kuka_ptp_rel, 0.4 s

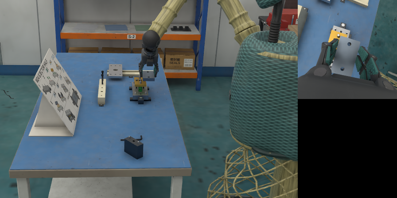R joints 148 23 29 124 -71 -67 -36, 616 -234 138, 10 -44 -89, -97 -23 0, 60. Torso joints 518. Base. Camera 320 1801 922, 13 -90 -42, -99 -16 3

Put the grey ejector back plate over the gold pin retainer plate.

PTP_REL {A1 -1.82, A2 0.88, A3 -0.33, A4 -3.01, A5 -0.85, A6 -0.09, A7 -2.12}
GRIP(49.9)
SET_torso({t1 0.9})
